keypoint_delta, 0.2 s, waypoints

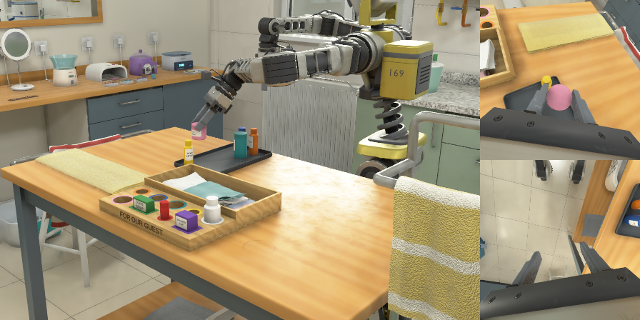R 103 370 2031, 0 100 -1, -29 -1 -96, 75. L -125 426 1663, -63 76 -16, -26 0 97, 44. Base. Camera 553, 0 31 95, 100 -1 0

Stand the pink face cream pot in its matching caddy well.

R500500500 L490480480501500489503500499 B500500500
